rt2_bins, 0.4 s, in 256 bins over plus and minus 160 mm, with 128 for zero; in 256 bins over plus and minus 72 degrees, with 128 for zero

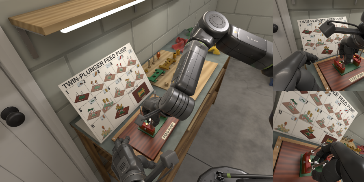R 515 -16 116, 2 -6 -100, 68 -73 6, 23, tips 15 28 124, 24 66 125, 6 66 125, -10 40 66, -21 39 59. L 519 139 152, -13 -60 -79, -89 43 -18, 96, tips 15 12 123, 21 -106 124, 4 -106 125, -13 -107 122, -28 -104 102. Base. Camera 426 362 610, 26 -71 -65, -96 -28 -8

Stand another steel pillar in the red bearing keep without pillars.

0 122 98 178 128 128 128 193 128 128 128 128 128 128 128 128 128 128 128 128 128 128 128 128 129 128 128 128 128 0 128 128 128 128 128 128 128 128 128 128 128 128 128 128 128 128 128 128
